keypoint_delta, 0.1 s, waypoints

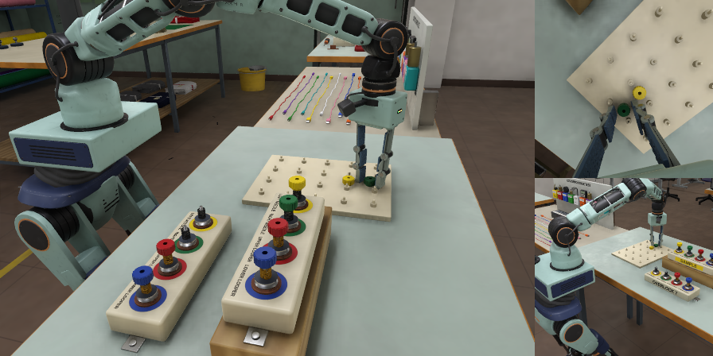R 210 380 742, 1 100 1, -73 0 69, 34. Base. Camera 1277, -2 46 89, 100 3 0

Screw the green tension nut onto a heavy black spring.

R501500501473500521523500475 B500500500
